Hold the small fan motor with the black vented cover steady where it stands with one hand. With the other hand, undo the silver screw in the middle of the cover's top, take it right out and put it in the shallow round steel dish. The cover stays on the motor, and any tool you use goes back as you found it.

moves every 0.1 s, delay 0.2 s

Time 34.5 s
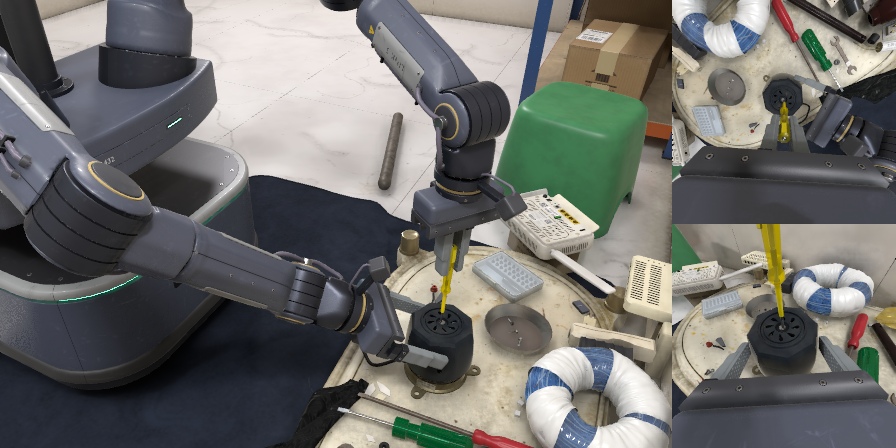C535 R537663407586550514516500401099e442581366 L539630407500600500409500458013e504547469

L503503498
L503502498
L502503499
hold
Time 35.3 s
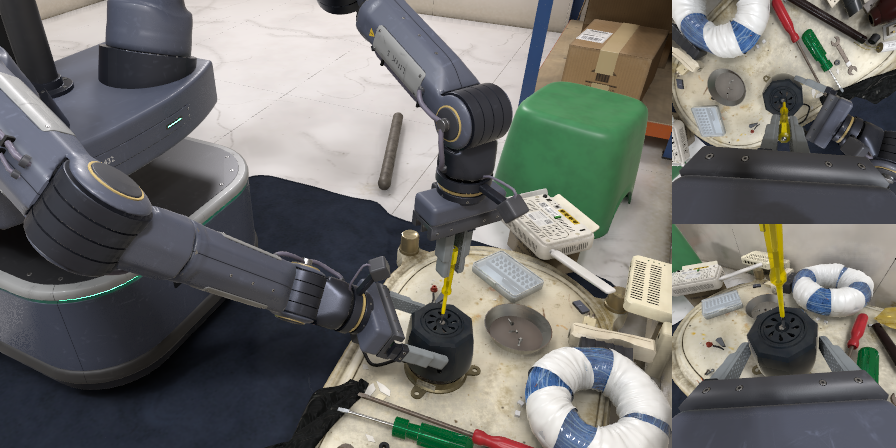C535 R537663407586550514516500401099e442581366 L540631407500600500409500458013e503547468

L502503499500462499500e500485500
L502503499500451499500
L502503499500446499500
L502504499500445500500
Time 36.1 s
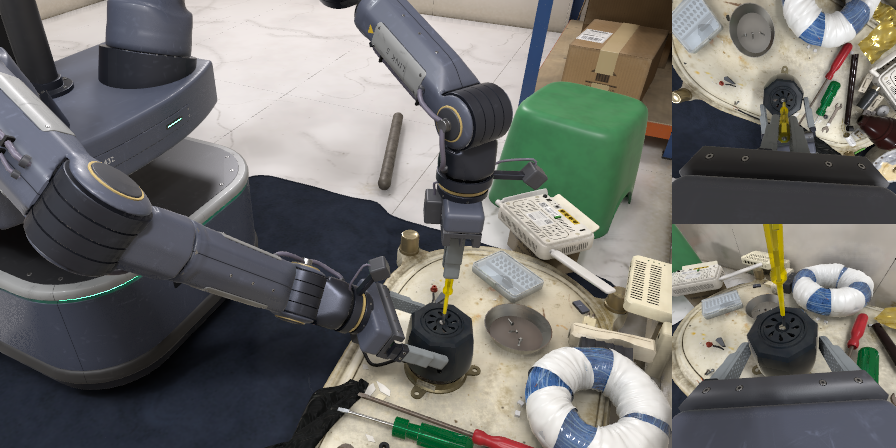C535 R537663407586550514516500401099e442581366 L540631407500600500501500400013e502544467

L500504499500445501500e496484496
L500504499500445501500e496484496
R501504500 L500504499500445501500
L500504499500445501500
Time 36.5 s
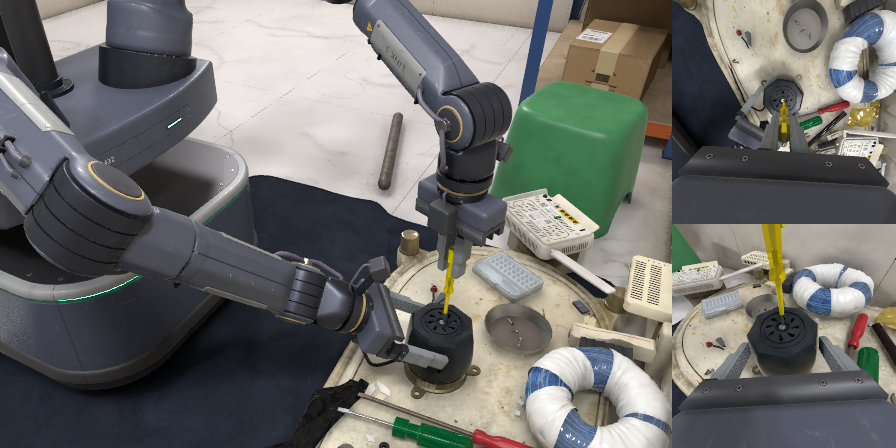C535 R537663407586550514516500401099e442581366 L540631407501600500573499432013e501542465

L500504499500446501500
L500504499499448501500
L499504498499459501500
L499504498499471501500e494483495
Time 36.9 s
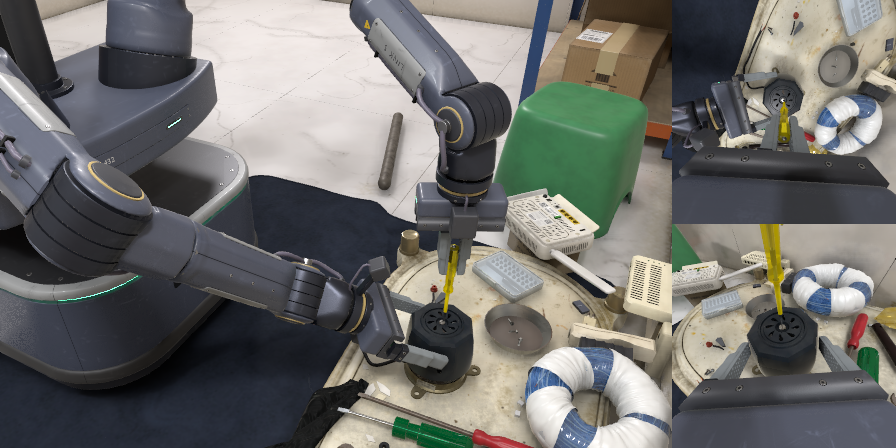C535 R537663407586550514516500401099e442581366 L540631407501600500600499507013e500541463

L500502498499485501500e492482490
L500499498499501501500
L500498498499516501500
L501498499500525501500
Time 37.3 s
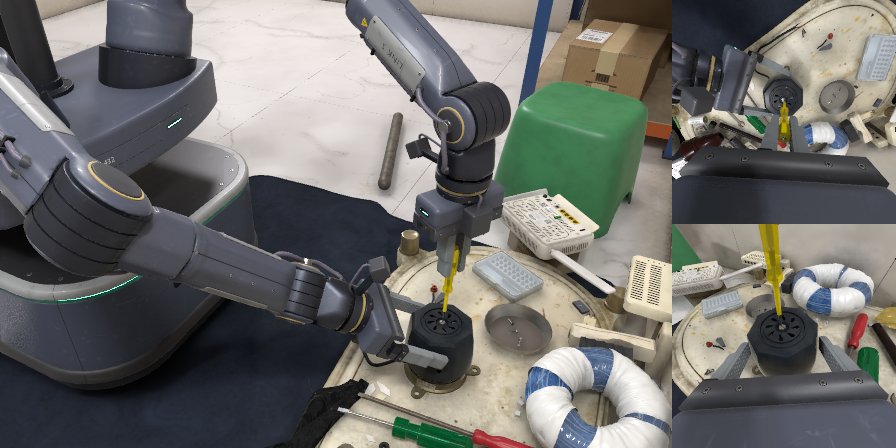C535 R537663407586550514516500401099e442581366 L540631407501600500587499550013e497538459

L501501500501535500500e505494509
L501502499500549500500
L501502499500558500500
L502502499500559500500
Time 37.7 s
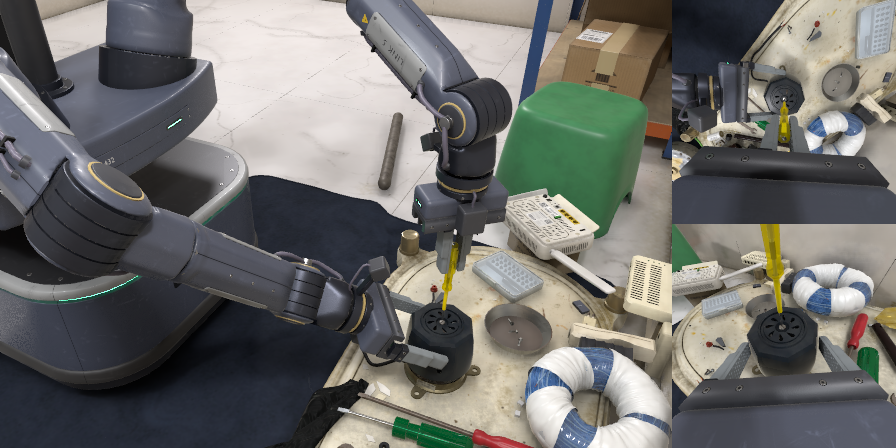C535 R537663407586550514516500401099e442581366 L540629407500600500599500517013e498538461

L502502499500561500500
L502502499500559500500
L501502499500561500500
L501502499500560500500
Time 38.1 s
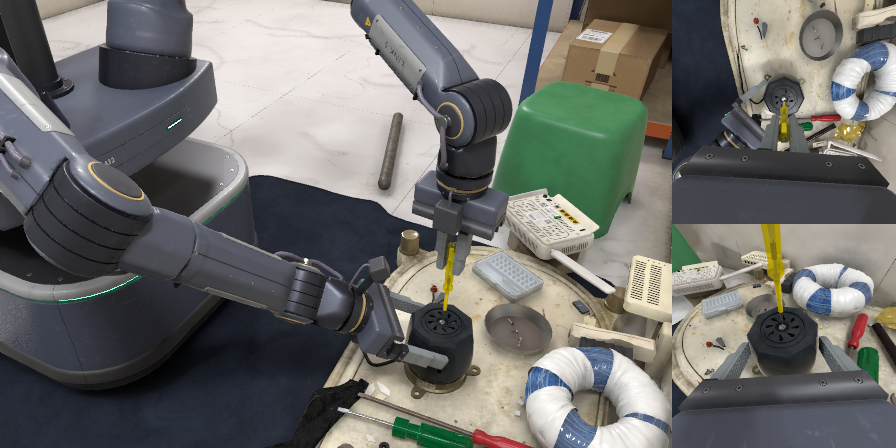C535 R537663407586550514516500401099e442581366 L540629407500600500576500436013e501541464

L501502499500561500500
L502502500500561500500
L502502499500560500500
L501502499500559500500
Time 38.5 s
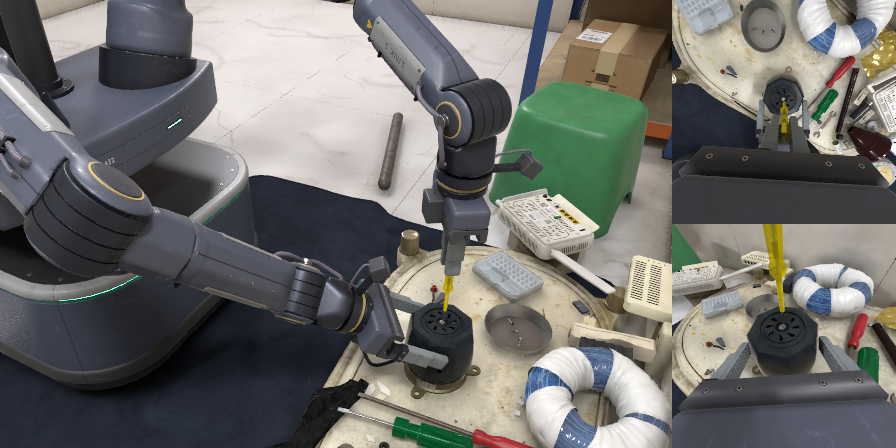C535 R537663407586550514516499401099e442581366 L540629407500600500497500400013e502543466

L501503499500553501500
L501504500500542501500
L500504500500526500500
L500504500500512500500
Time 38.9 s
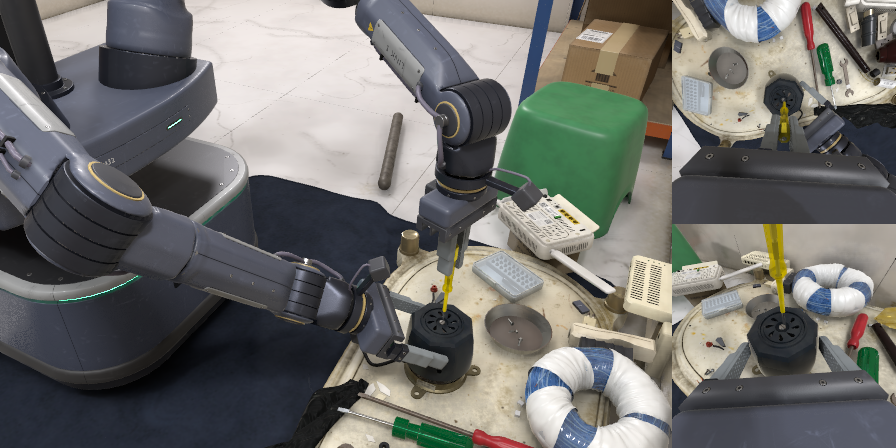C535 R537663407586550514516499401099e442581366 L540630407500600500422500437013e503545468

L502504499
hold
L502503498
L503502497
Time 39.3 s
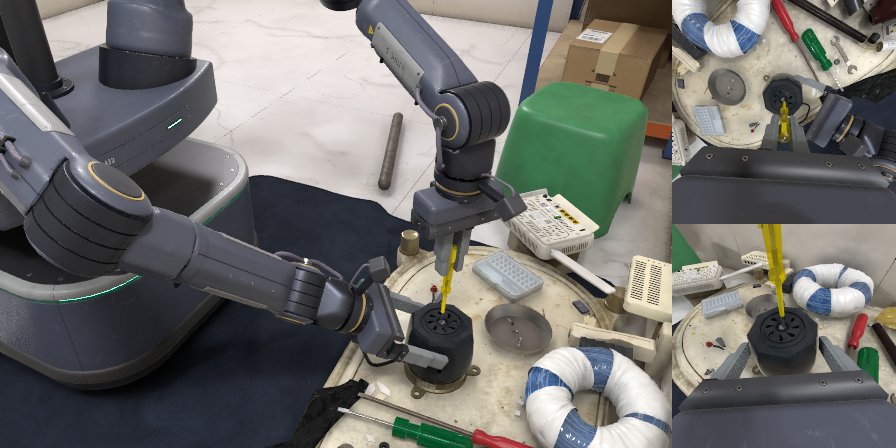C535 R537663407586550514516499401099e442581366 L539630407500600500409500458013e503546469

hold
L504502497
L503502498
L502503499
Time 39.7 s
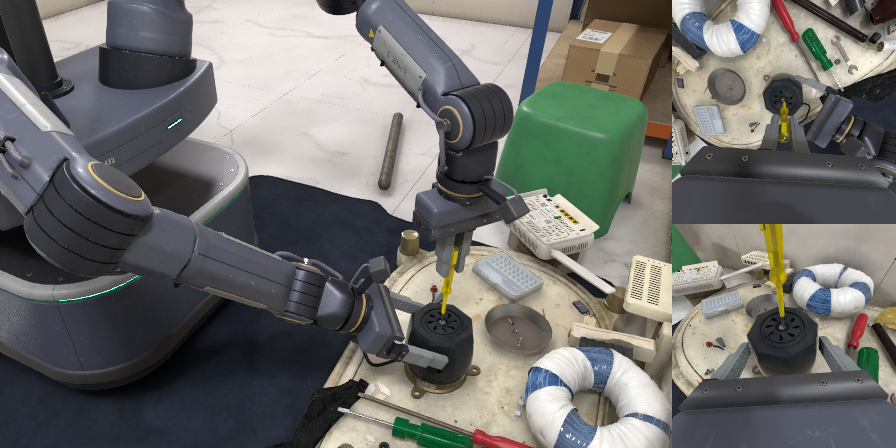C535 R537663407586550514516499401099e442581366 L540631407499600501409500458013e503547468

L501503500
hold
hold
hold
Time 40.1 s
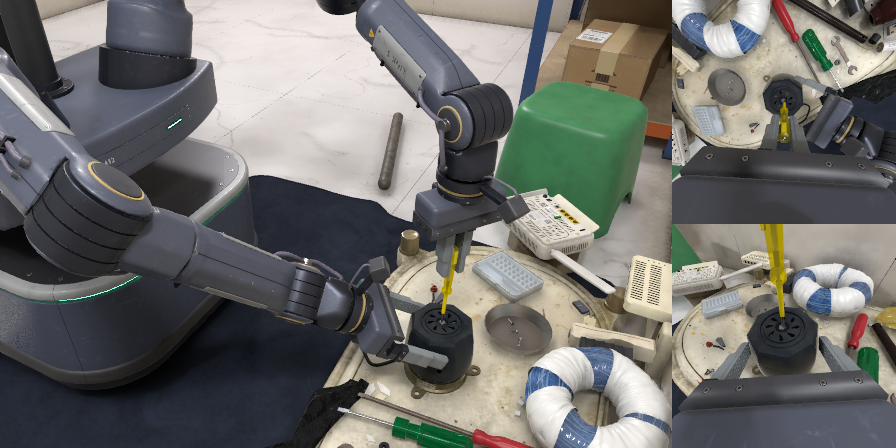C535 R537663407586550514516499401099e442581366 L540631407500600500409500458013e503547468

L502503499500489500500
L502503499500476500500
L502503499500461500500
L502503499500451499500
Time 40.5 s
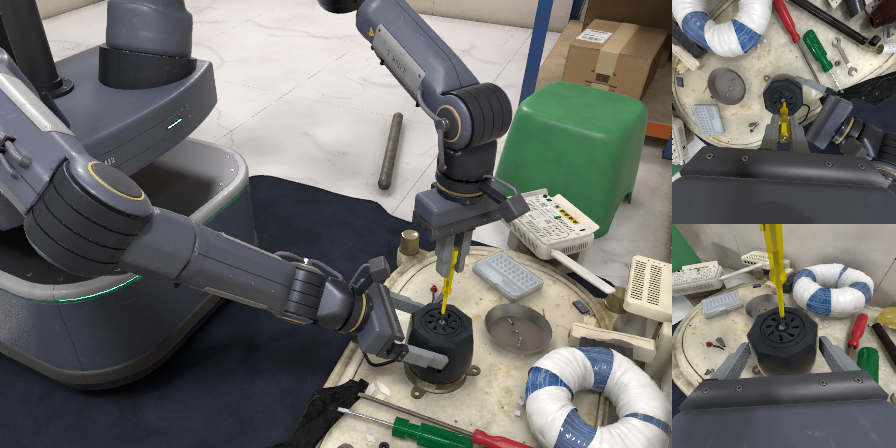C535 R537663407586550514516499401099e442581366 L540631407500600500412500452013e503547468

L501504499500446500500e499484499
L501504499500445500500
L501504499500445500500
L501504499500446500500
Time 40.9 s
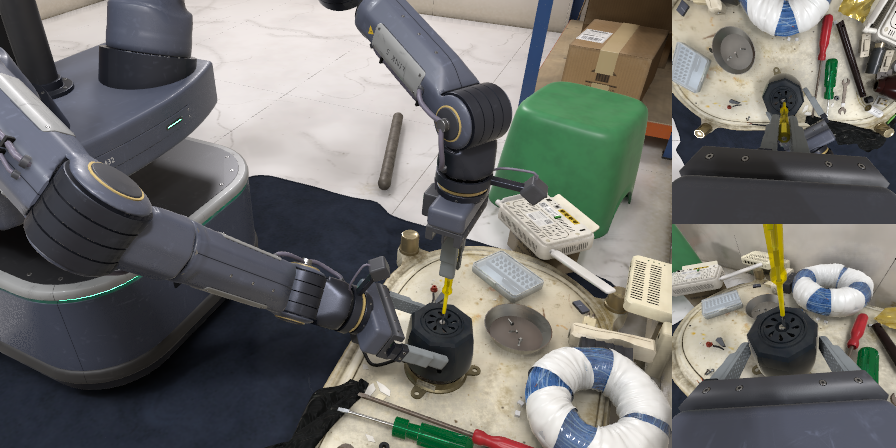C535 R537663407586550514516499401099e442581366 L540631407500600500460500408013e503545467

L501504499500446501500
L501504499500444501500
L500504499500445501500
L500504499500446501500
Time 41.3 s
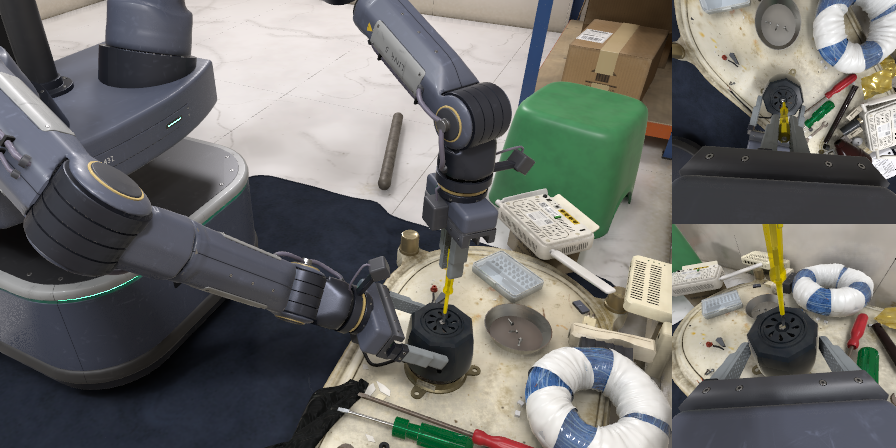C535 R537663407586550514516499401099e442581366 L540631407500600500540500408013e502543466

L500504499499445501500
L500504499499444501500e496483498
L500504499500445501500
L500504498500448501500
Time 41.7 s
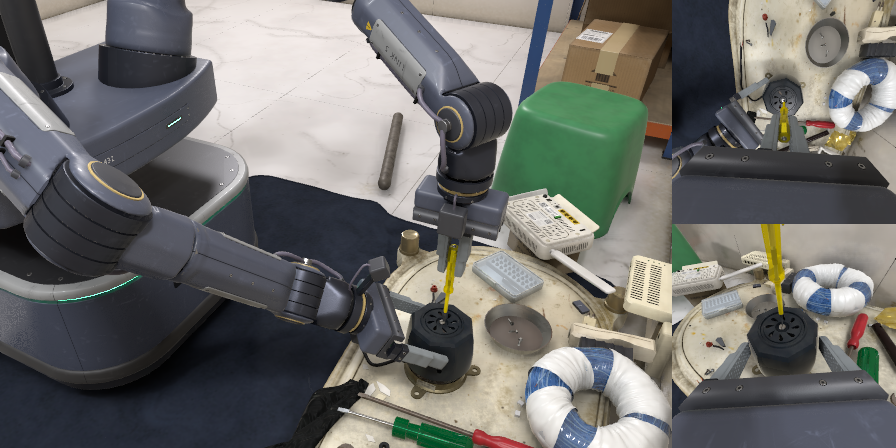C535 R537663407586550514516499401099e442581366 L540631407501600500594499466013e501542464

L500504498499458501500
L499504499499470501500e495483495
L500502498499486501500e492481493
L500499498500502501500
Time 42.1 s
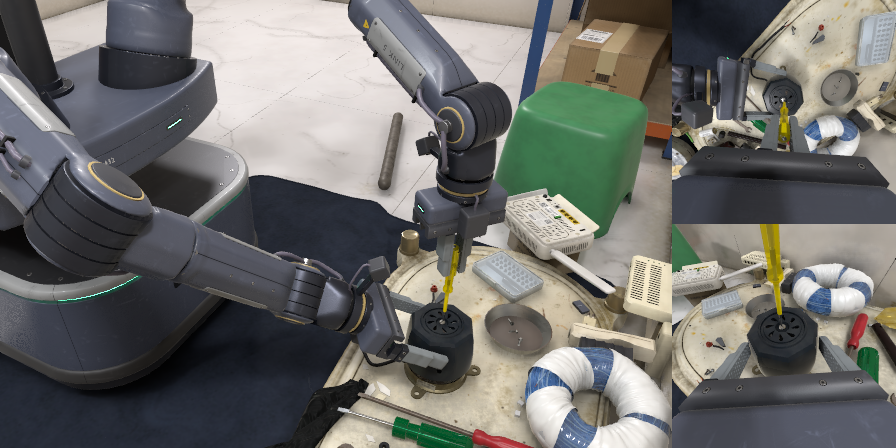C535 R537663407586550514516499401099e442581366 L540631407501600501592499539013e499540462

L500498498499516501500
L501498499500525500500
L501501500500535500500e507494511
L501502499500549501500
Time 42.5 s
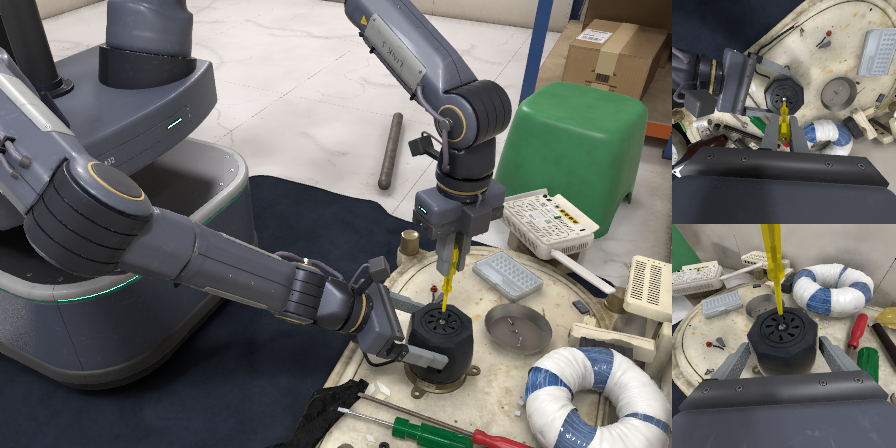C535 R537663407586550514516499401099e442581366 L540630407500600500592500540013e497537460

L502502499500558500500
L502502499500560500500
L502502499500559500500
L502502499500560500500
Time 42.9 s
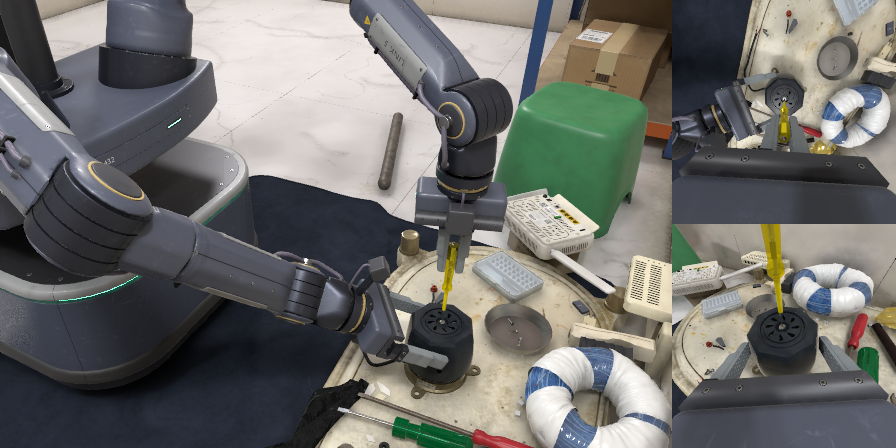C535 R537663407586550514516499401099e442581366 L540629407500600500596500474013e500540463

L501502500500561500500
L501502499500559500500
L501502499500561500500
L502502499500561500500
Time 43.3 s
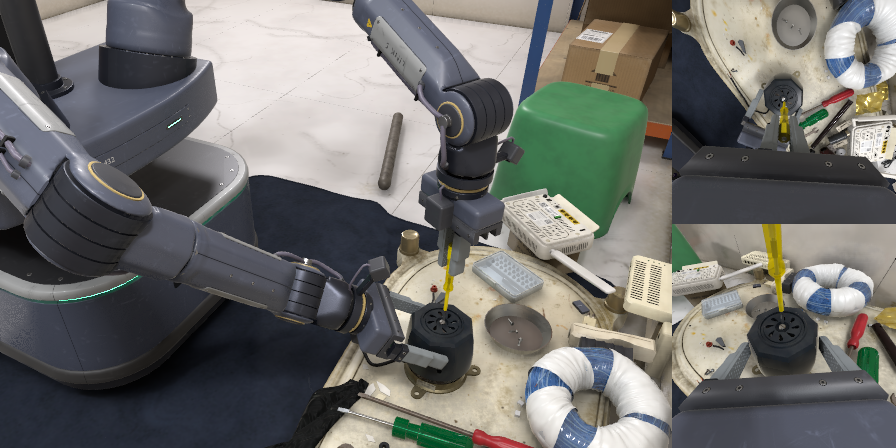C535 R537663407586550514516499401099e442581366 L540629407500600500541500409013e501542465

L502502499500561500500
L501502499500560501500
L501503500500554501500
L501504500499541500500
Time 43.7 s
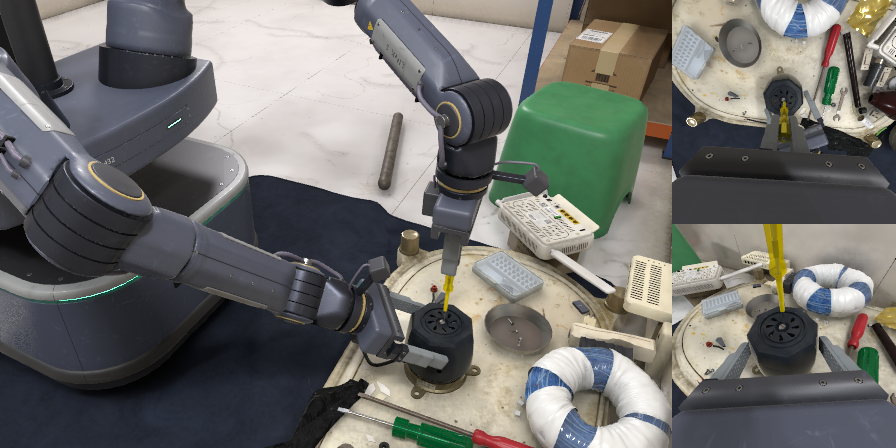C535 R537663407586550514516499401099e442581366 L540629407501600500454501411013e503544467

L500504500499527500500
L500504500500512500500
L502504499
hold
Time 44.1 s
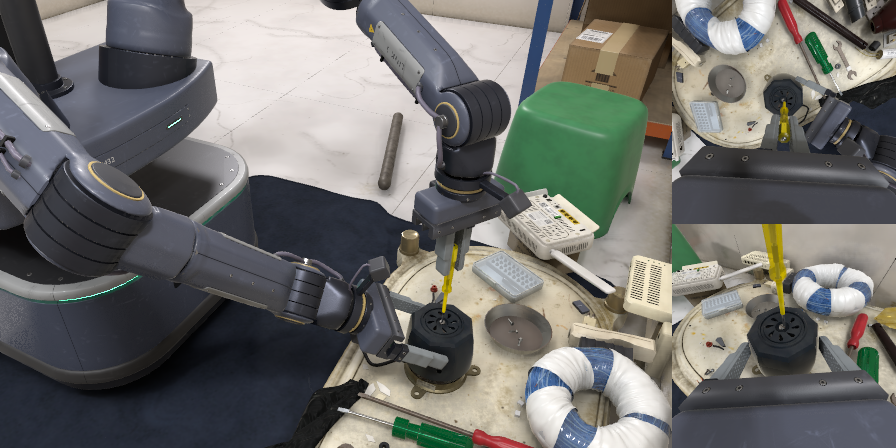C535 R537663407586550514516499401099e442581366 L539630407500600500411500455013e504546469

L503502498500500500500
L503502497
L504502497
hold
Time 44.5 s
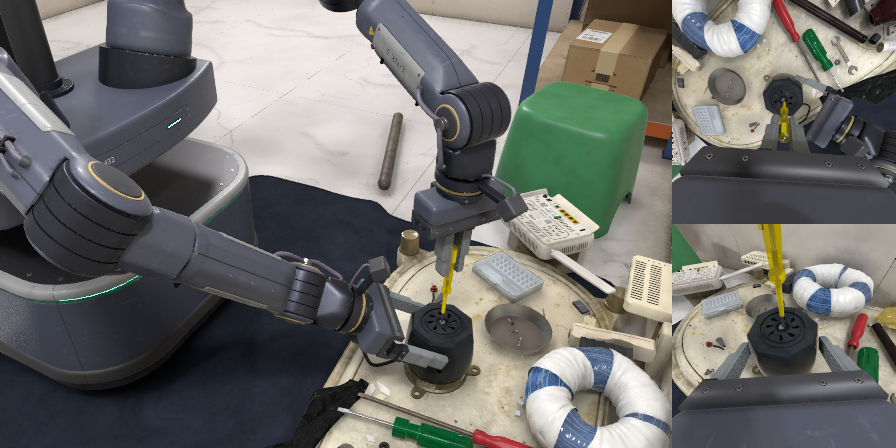C535 R537663407586550514516499401099e442581366 L540631407500600500409500457013e503547469

hold
L502503499
hold
hold
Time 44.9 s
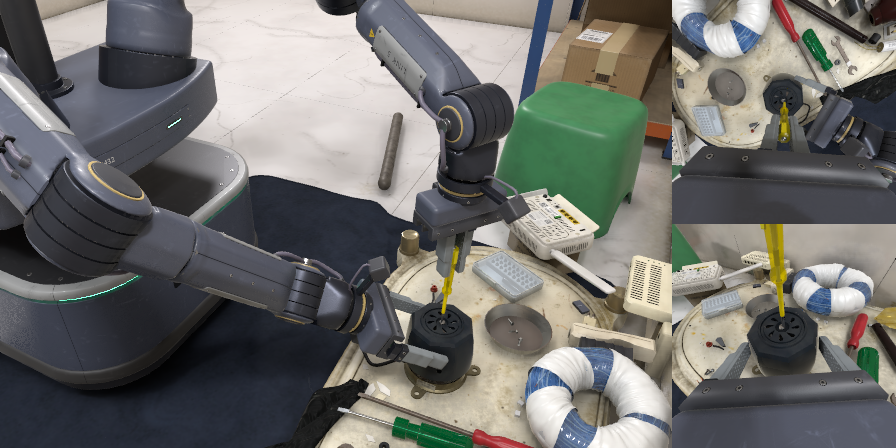C535 R537663407586550514516499401099e442581366 L540631407499600501409500458013e503547468

L502503499
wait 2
L502503499499489500500
L502503499499476500500
L502503499500462500500
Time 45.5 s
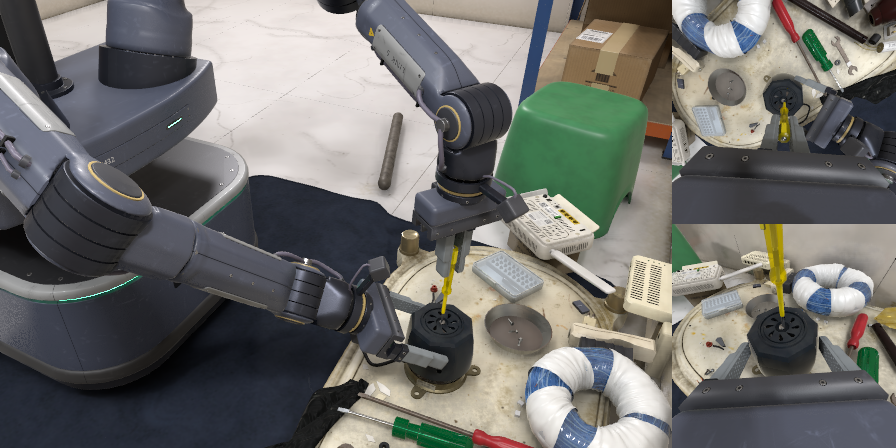C535 R537663407586550514516499401099e442581366 L540631407500600500409500458013e503547468

L502503499500451500500e499485500
L501503499500446500500
L501503499500445500500
L501503499500445500500
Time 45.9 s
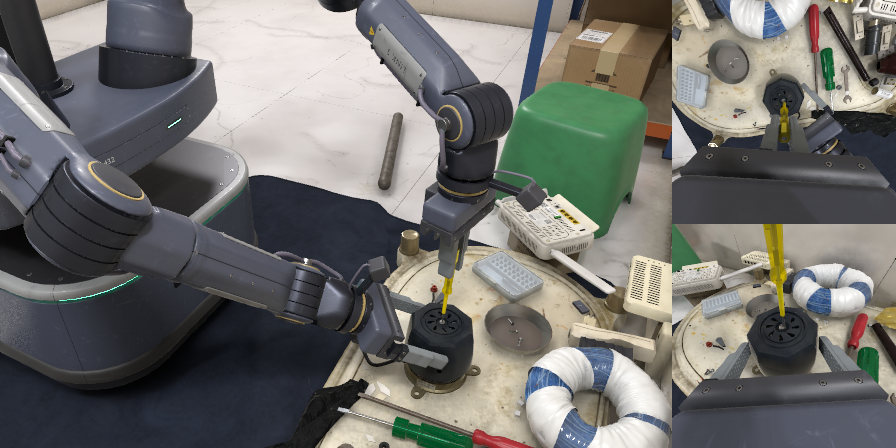C535 R537663407586550514516499401099e442581366 L540631407500600500443500418013e503546468

L501503499500444500500
L501503499500446500500
L501504499500445501500
L501504499500446501500
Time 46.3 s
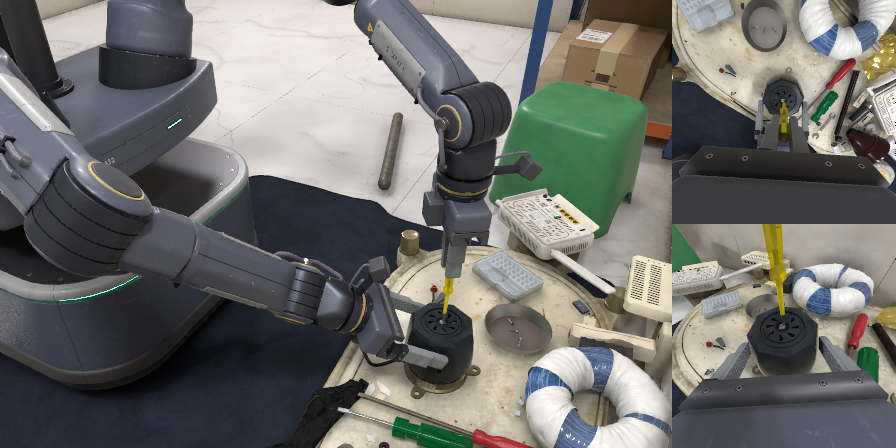C535 R537663407586550514516499401099e442581366 L540631407501600500521499402013e502544466

L500504499500446501500e497486496
L500504499500445501500e496485495
L500504499499444501500
L500504499499444501500
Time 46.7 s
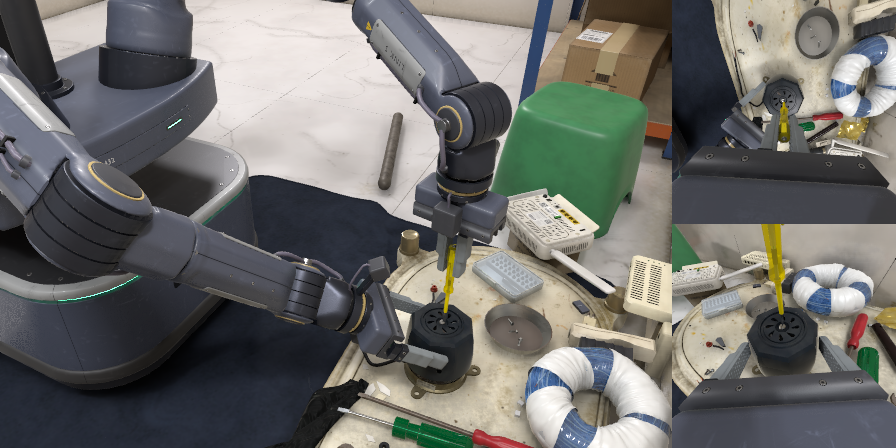C535 R537663407586550514516499401099e442581366 L540631407501600500585499447013e501542464

L500504498499447501500
L500504498500458501500
L500504498499471501500e494484495
L500502499499485501500e493482492
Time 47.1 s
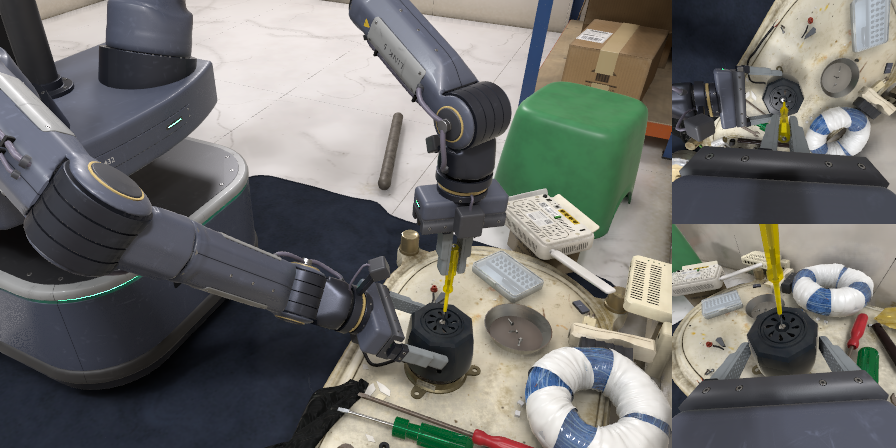C535 R537663407586550514516499401099e442581366 L540631407501600500597499526013e499540462

L500499498499501501500
L500498498499516501500
L501498499500525501500
L501501500501536500500e507496511
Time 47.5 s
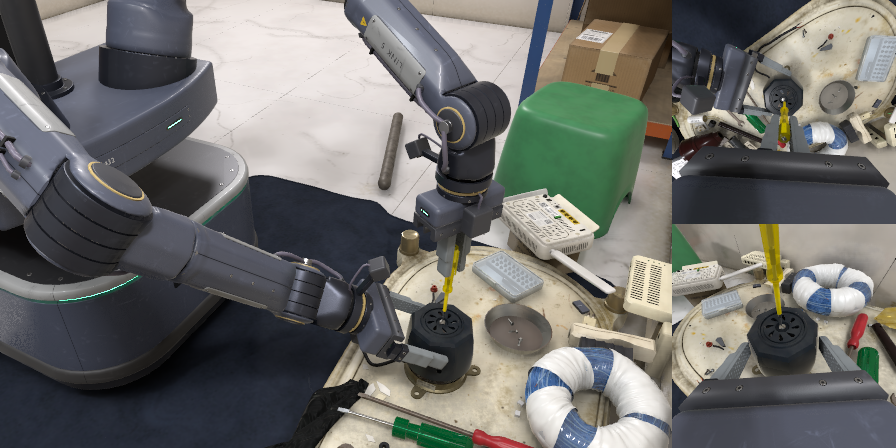C535 R537663407586550514516499401099e442581366 L540630407501600500588499548013e497538459

L502502499500549500500
L502502499500557500500
L502502499500559500500
L501502499500560500500
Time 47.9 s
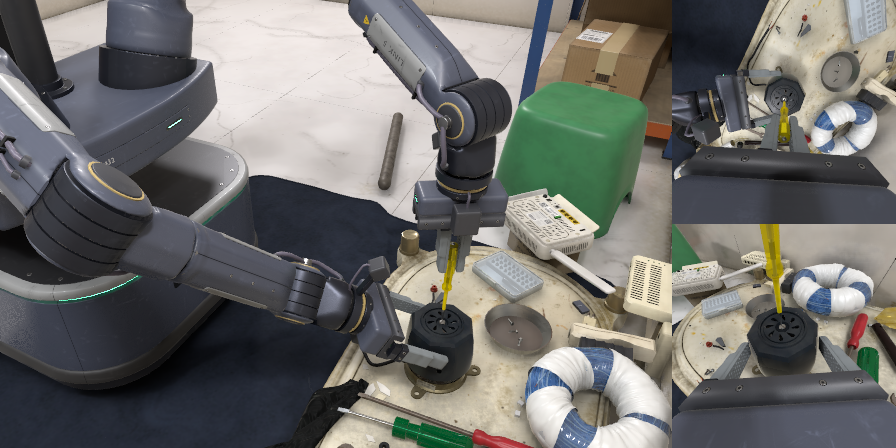C535 R537663407586550514516499401099e442581366 L540629407500600500600500496013e500539463

L502502500500559500500
L502502499500560500500
L501502499500561500500
L501502499500560500500
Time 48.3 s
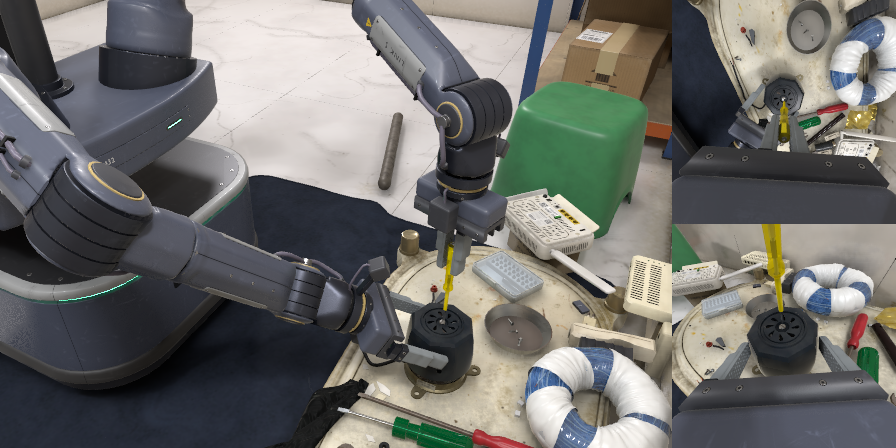C535 R537663407586550514516499401099e442581366 L540629407500600500561500421013e501542465

L501502499500561501500
L502502499500560501500
L502502499499559500500e503492506
L501502500499553500500
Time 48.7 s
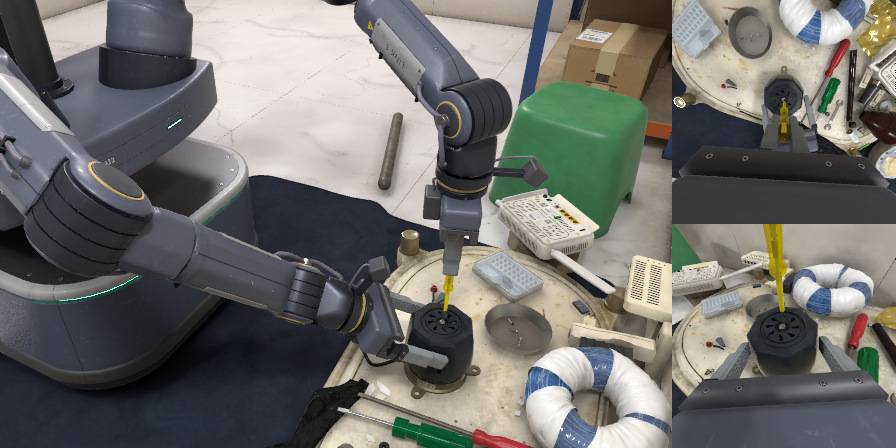C535 R537663407586550514516499401099e442581366 L540629407500600500474500403013e503544467

L500503500500542500500
L500504500500526500500
L501504499500512500500
L502504499500503500500
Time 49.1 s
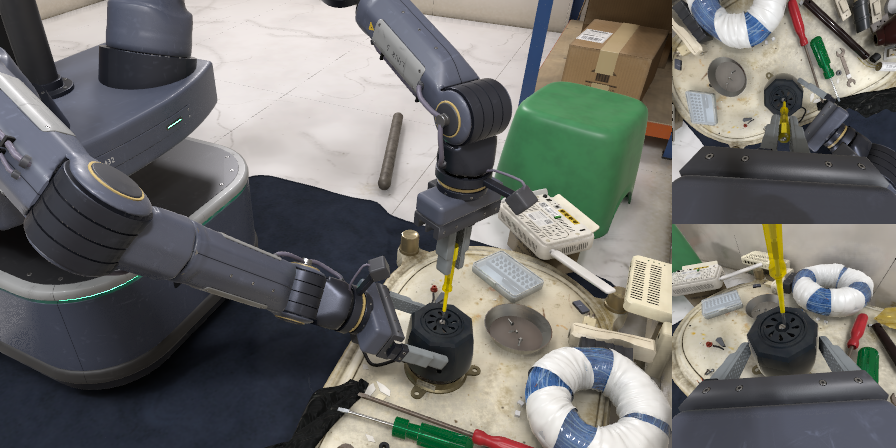C535 R537663407586550514516499401099e442581366 L540630407500600500415500448013e503545468

L502503498
L502503498
L503503498
L503503498
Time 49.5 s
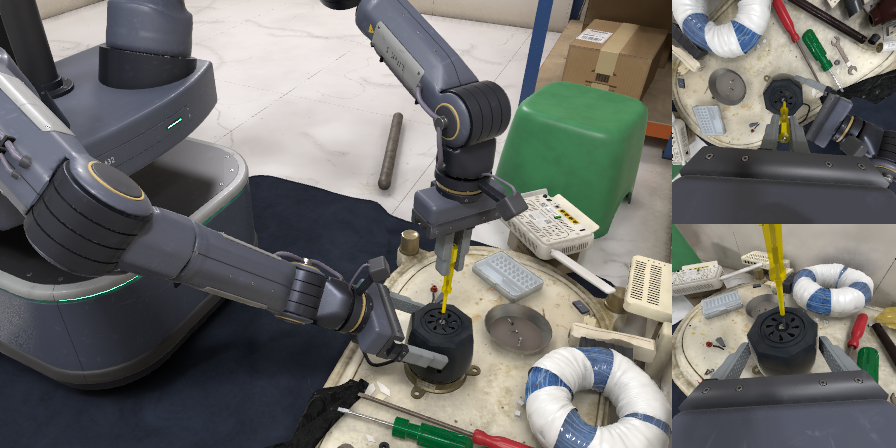C535 R537663407586550514516499401099e442581366 L540630407500600500410500457013e503546468

L503503498
hold
L501504500
L500505500
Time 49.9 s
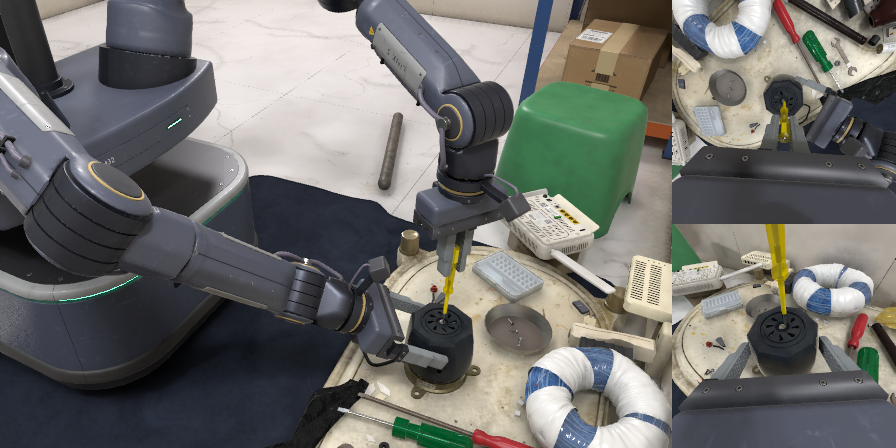C535 R537663407586550514516499401099e442581366 L540630406500600500410500457013e503546468

hold
hold
L501501500
L501497500
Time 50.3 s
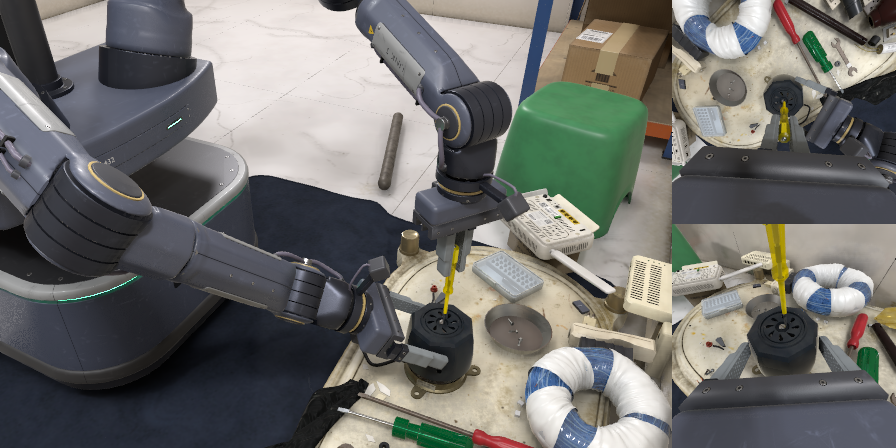C535 R537663407586550514516499401099e442581366 L540630406501600500410500457013e503546468

L501495499
L501496499
hold
hold
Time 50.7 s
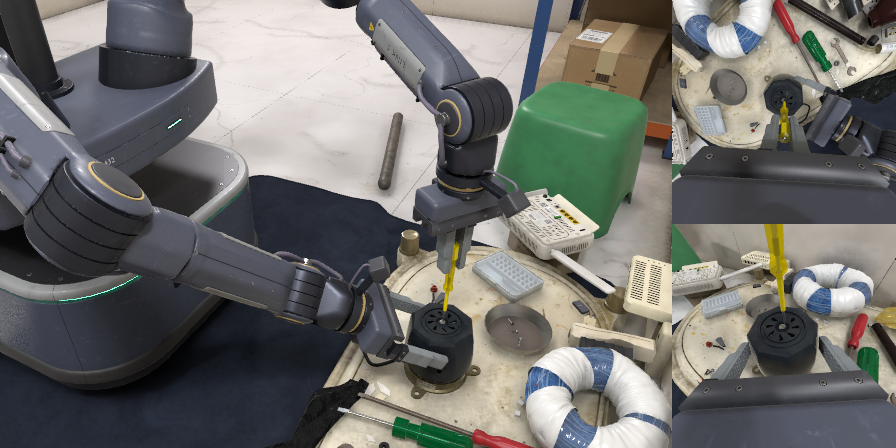C535 R537663407586550514516499401099e442581366 L540629407500600500410500457013e503545468

hold
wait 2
L501505501500503500500
L501507503500506500500
L501508503
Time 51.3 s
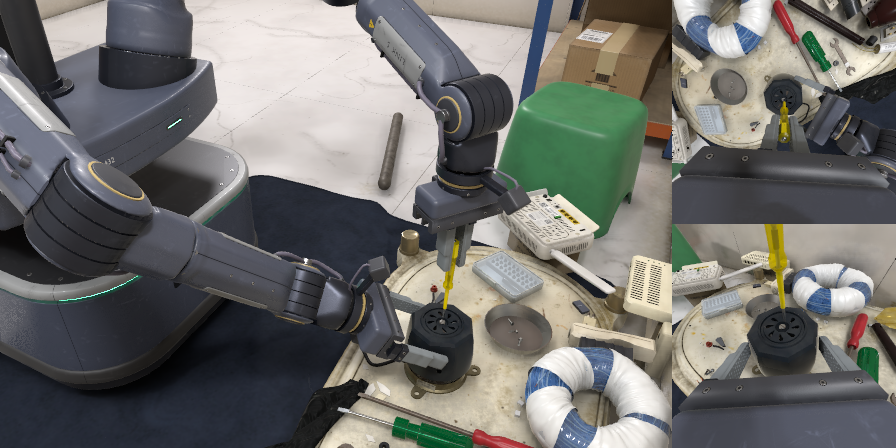C535 R537663407586550514516499401099e442581366 L540628407500600500410500457013e503545469

L501506501
L502505499
L503503498
L503503498
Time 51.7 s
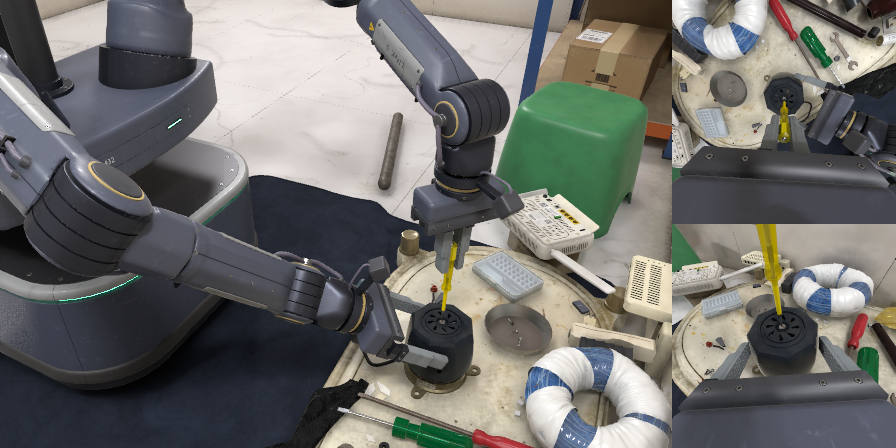C535 R537663407586550514516499401099e442581366 L539630408500600500407500462013e504545470

L503503498
L502503498
L501503499
hold
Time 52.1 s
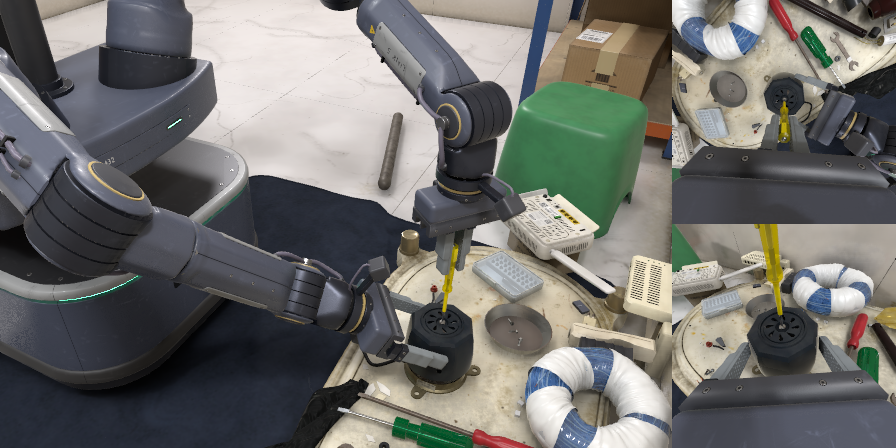C535 R537663407586550514516499401099e442581366 L540630408500600500407500462013e503546469

hold
hold
L502503499500489500500
L502503499500476500500
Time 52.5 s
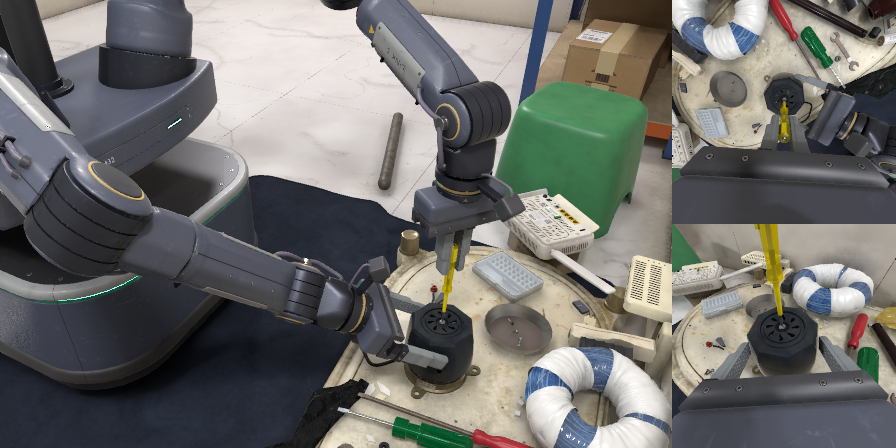C535 R537663407586550514516499401099e442581366 L540631408500600500407500462013e504546469

L502503499500461500500
L502503499500450500500
L502503499500444499500
L502503499500444499500
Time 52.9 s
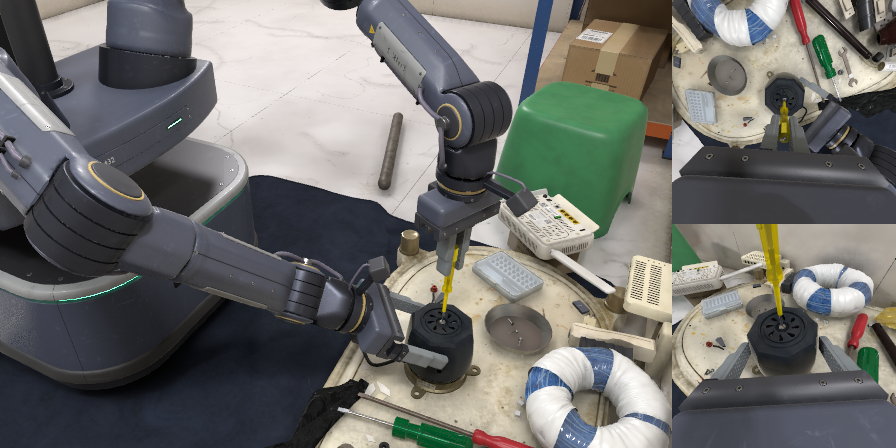C535 R537663407586550514516499401099e442581366 L540631408500600500424500435013e503546468

L503503499500443499500
L503503499500444499500e498484498
L503503500500442499500
L502503500501442499500
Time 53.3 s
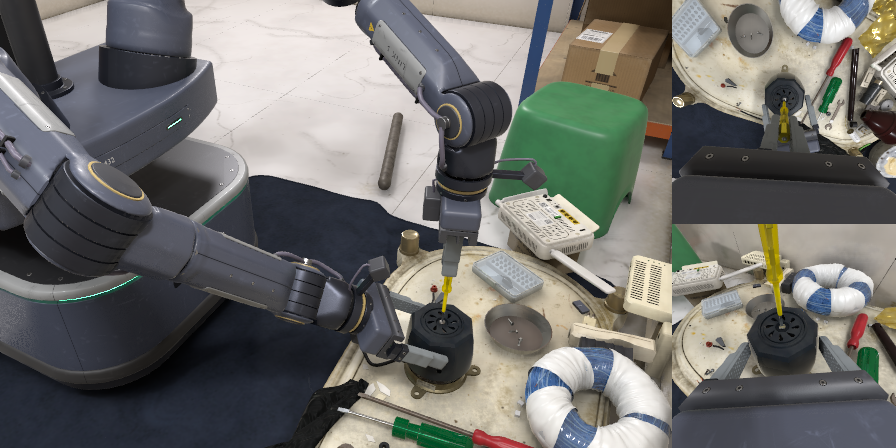C535 R537663407586550514516499401099e442581366 L540631407499600500496500400013e503544467

L502503500501445500500
L502503500501444500500
L502503500501443500500
L502503500501444500500
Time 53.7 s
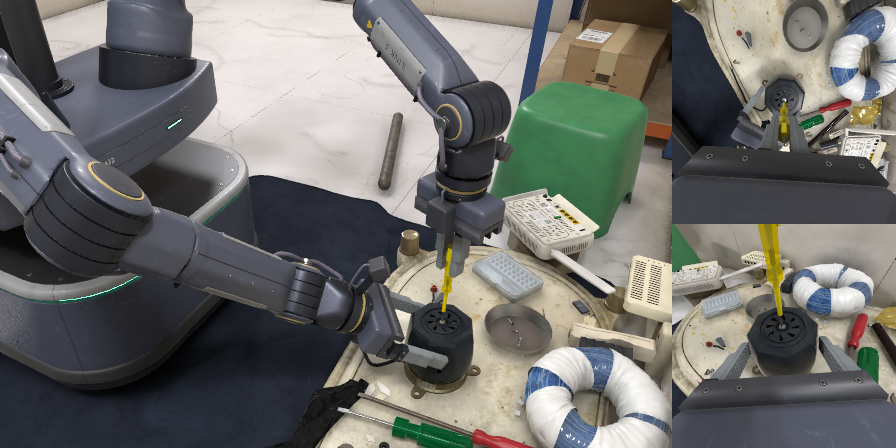C535 R537663407586550514516499401099e442581366 L540630407500600499571500430013e502542466

L502503500501445500500e495484495
L502503501501447500500
L502503501501458500500
L501504501501469500500e492483491
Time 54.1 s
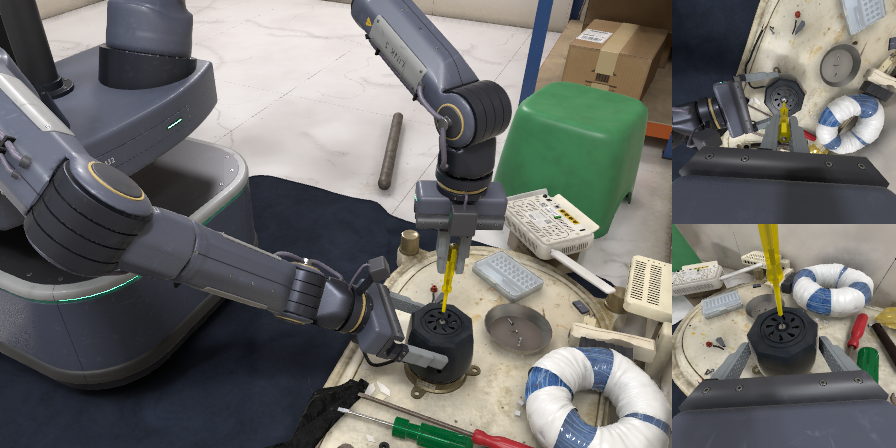C535 R537663407586550514516499401099e442581366 L540630407500600499600500507013e500540464

L502501500501486500500e491482491
L502498500501504500500
L502497500501518500500
L501499499501527500500
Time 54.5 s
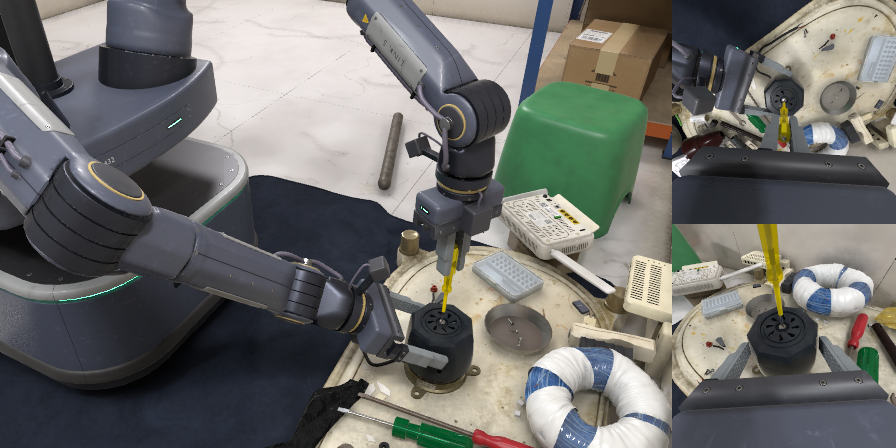C535 R537663407586550514516499401099e442581366 L540630407500600499587501550013e498537460

L501502499500538500500e506495511
L501502499500550500500
L501502499500559500500
L501502499500560500500
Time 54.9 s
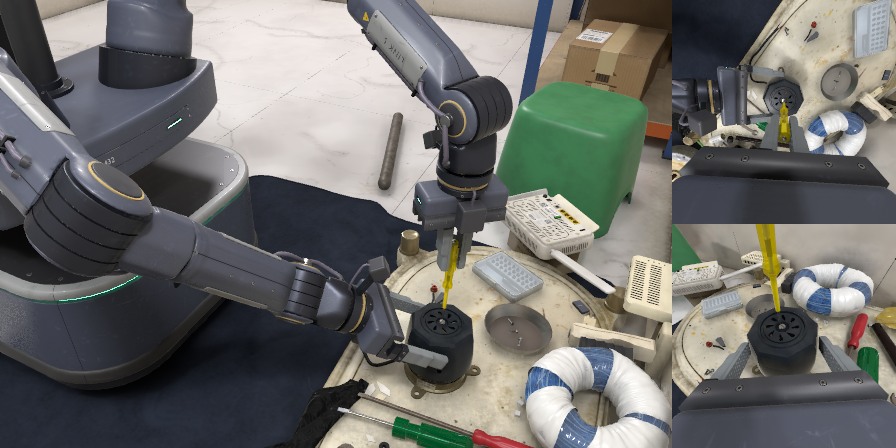C535 R537663407586550514516499401099e442581366 L540629408500600500599500513013e499538462

L502502499500559500500
L502502499500559500500
L501502499500559500500
L501502499500559500500
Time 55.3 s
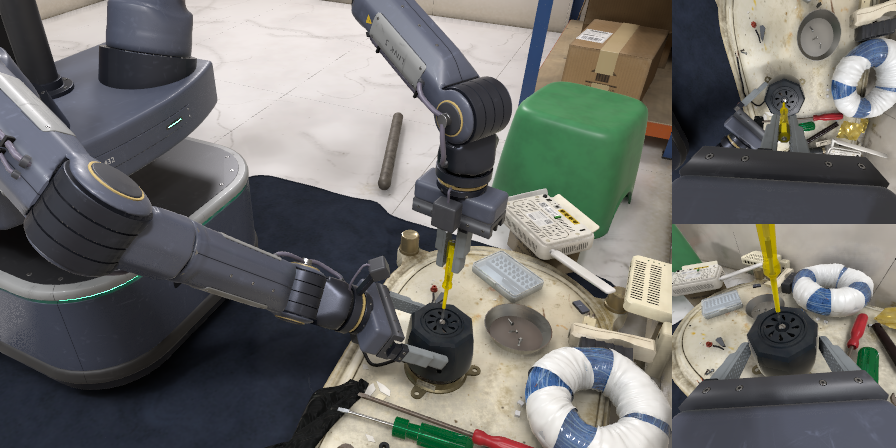C535 R537663407586550514516499401099e442581366 L540629408500600500573500431013e501540465

L502502499500561501500
L502502499500561501500
L501502499499561500500
L501502499499560500500
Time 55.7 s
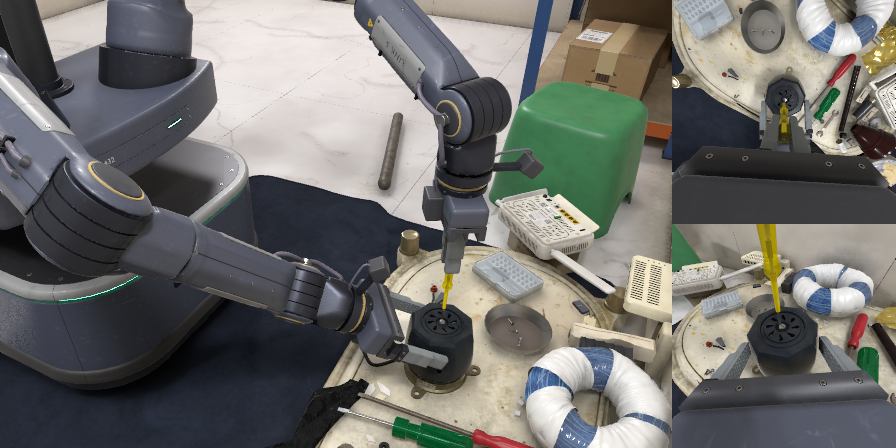C535 R537663407586550514516499401099e442581366 L540629408500600500493500400013e503543467

L501502499500552500500
L500504500500540500500
L500504500500523500500
L501504500
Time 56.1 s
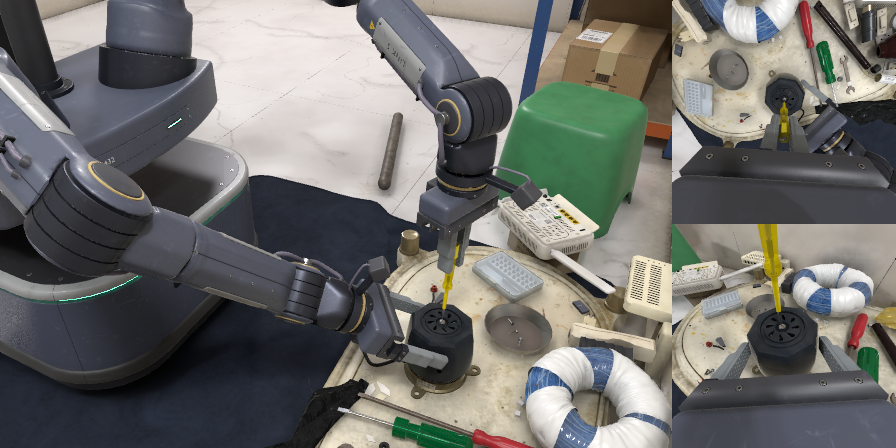C535 R537663407586550514516499401099e442581366 L540629407500600500420500440013e504545469

L502504499500502501500
hold
L503503498
L503503498
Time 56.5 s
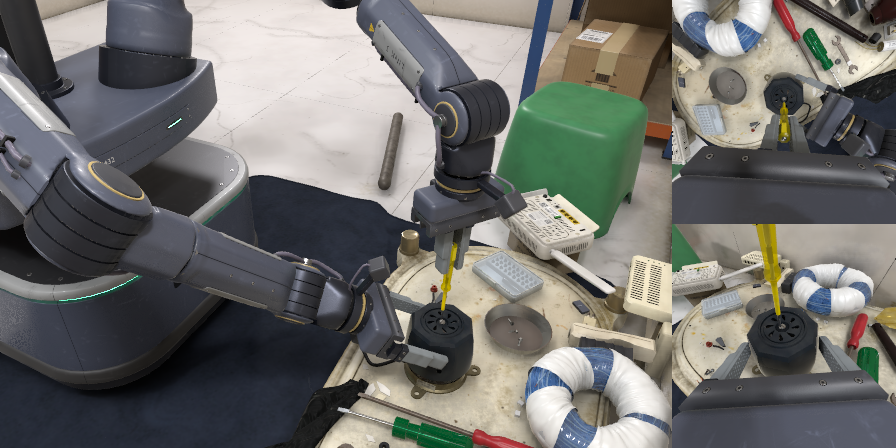C535 R537663407586550514516499401099e442581366 L540630408500600500409500458013e504546470

L503503498
L503503498
hold
L500504500
